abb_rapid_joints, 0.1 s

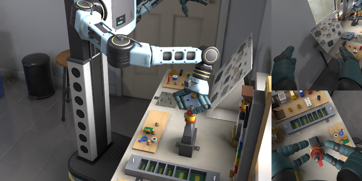R joints 76 32 -81 69 -119 107 46, 554 -292 171, -9 -43 -90, -98 20 0, 33, tips 19 -24 110, 19 25 110, -19 25 110, -19 -25 109. L joints -35 25 81 116 112 -88 15, 286 498 323, 84 -40 -36, -52 -78 -35, 112, tips 19 66 131, 19 -66 131, -19 -66 131, -19 66 131. Torso joints 705. Base. Camera 854 -1223 834, -42 75 -51, 88 48 0
T_ROB_R: MoveAbsJ [76.2,31.7,-80.9,68.9,-119.5,106.7,45.9], vmax, fine, tool0;
T_ROB_R: g_MoveTo 33.1;
T_ROB_R: Set_thumb [18.7,-24.4,109.6];
T_ROB_R: Set_index [18.6,24.8,109.7];
T_ROB_R: Set_middle [-18.6,24.5,109.6];
T_ROB_R: Set_ring [-18.6,-24.6,109.5];
T_ROB_L: MoveAbsJ [-35.3,25.1,81.4,116.4,112.1,-88.4,15.1], vmax, fine, tool0;
T_ROB_L: g_MoveTo 111.7;
T_ROB_L: Set_thumb [18.6,66.1,131.0];
T_ROB_L: Set_index [18.6,-66.2,131.0];
T_ROB_L: Set_middle [-18.6,-66.2,131.0];
T_ROB_L: Set_ring [-18.6,66.2,131.0];
Set_torso [705.2];
Set_base [0.0,0.0,0.0];

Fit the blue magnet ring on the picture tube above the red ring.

T_ROB_R: MoveAbsJ [77.8,31.0,-80.4,69.2,-118.8,108.8,46.1], vmax, fine, tool0;
T_ROB_R: g_MoveTo 32.7;
T_ROB_R: Set_thumb [18.7,-24.3,109.5];
T_ROB_R: Set_index [18.6,24.9,109.6];
T_ROB_R: Set_middle [-18.6,24.2,109.9];
T_ROB_R: Set_ring [-18.6,-24.1,109.8];
Set_base [-0.1,-0.3,0.0];
